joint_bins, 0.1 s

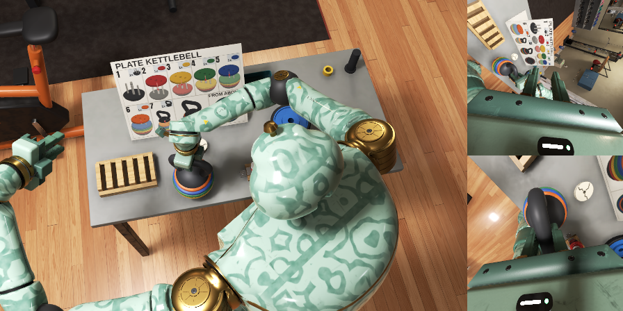R joints 67 11 -89 87 -145 102 12, 406 2 182, 0 1 -100, 55 -84 -1, 26. L joints 73 61 -52 90 -87 80 27, 529 264 502, 35 -74 -57, 24 -51 82, 26. Torso joints 513. Base. Camera -84 258 1462, 30 -27 -92, -67 -75 0

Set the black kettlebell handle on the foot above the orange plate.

128 128 126 128 129 126 164 1 128 128 128 128 128 128 128 61 128 128 128 128
